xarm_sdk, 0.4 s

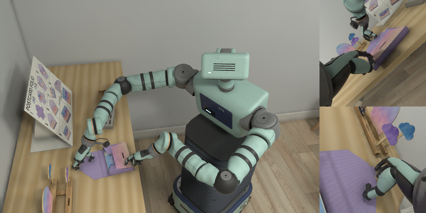R 704 -268 800, -6 0 -100, 100 -1 -6, 30, tips 13 11 91, 12 72 92, 5 37 62. L 537 -97 817, 16 -10 -98, -83 52 -19, 0, tips 27 -65 79, 24 -92 102, 4 -34 54. Base. Camera 1043 555 1911, -52 -54 -67, -73 68 3
right.set_servo_cartesian([703.8, -268.0, 800.3, -176.6, -0.2, 89.6])
right.set_gripper_position(320)
right.move_thumb(12.8, 11.2, 90.7)
right.move_index(12.4, 71.7, 91.5)
right.move_middle(4.8, 36.5, 62.3)
left.set_servo_cartesian([536.5, -97.4, 817.2, -168.9, -0.1, -121.9])
left.set_gripper_position(0)
left.move_thumb(27.3, -65.2, 79.4)
left.move_index(23.8, -92.5, 101.8)
left.move_middle(4.4, -34.1, 54.1)
base.move(0.0, 0.0, 0.0)

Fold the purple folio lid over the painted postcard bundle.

right.set_servo_cartesian([700.7, -266.0, 798.0, -177.9, 0.1, 89.8])
right.set_gripper_position(293)
right.move_thumb(12.5, 10.5, 90.7)
right.move_index(13.3, 65.3, 91.7)
right.move_middle(4.8, 36.5, 62.2)
left.set_servo_cartesian([536.5, -96.8, 813.2, -169.9, 0.1, -121.9])
left.move_thumb(28.0, -65.9, 78.8)
left.move_index(23.9, -87.0, 103.6)
left.move_middle(4.5, -33.3, 54.6)
base.move(-0.1, 0.1, 0.0)
